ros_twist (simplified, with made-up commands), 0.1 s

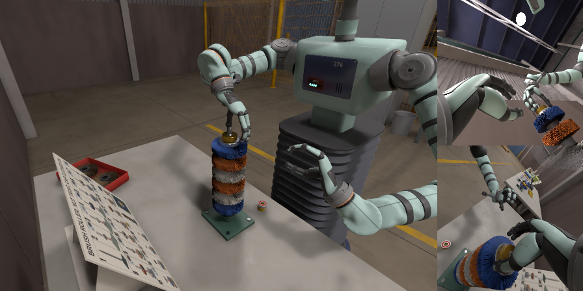R 519 2 315, 0 0 -100, 12 99 0, 58, tips 13 4 105, 20 75 106, 6 75 105. L 472 154 292, 37 -93 0, 0 0 -100, 29, tips 13 -19 105, 21 -60 105, 6 -60 105. Base. Camera 914 438 585, -54 -70 -46, -79 61 0

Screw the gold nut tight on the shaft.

right_twist: {linear: {x: 0.053, y: -0.016, z: 0.000}, angular: {x: 0.00, y: 0.00, z: 0.00}}
right_gripper: {position: 0.056}
right_thumb: {thumb_x: 0.002, thumb_y: 0.030, thumb_z: 0.001}
right_index: {index_x: 0.000, index_y: 0.000, index_z: 0.000}
right_middle: {middle_x: -0.005, middle_y: -0.015, middle_z: -0.005}
left_twist: {linear: {x: 0.004, y: 0.006, z: -0.002}, angular: {x: 0.00, y: 0.00, z: 0.00}}
left_gripper: {position: 0.028}
left_thumb: {thumb_x: 0.000, thumb_y: 0.000, thumb_z: 0.000}
left_index: {index_x: 0.000, index_y: 0.000, index_z: 0.000}
left_middle: {middle_x: 0.000, middle_y: 0.000, middle_z: 0.000}
cmd_vel: {linear: {x: 0.000, y: 0.000}, angular: {z: 0.00}}
